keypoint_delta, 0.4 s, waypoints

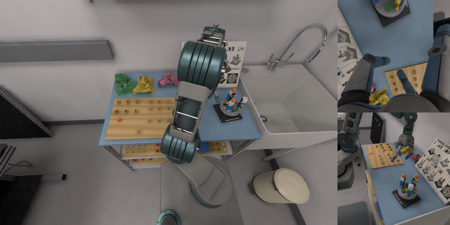R 179 541 518, 1 100 -3, -84 -1 -54, 32, tips 0 -26 157, 124 0 138, 0 26 157, -124 0 138. Base. Head -2 57. Camera 730, 0 83 55, 100 0 0

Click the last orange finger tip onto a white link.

R337536483485501504518499482t500500500i499500500m500500500r500500500 B500500500 E499499
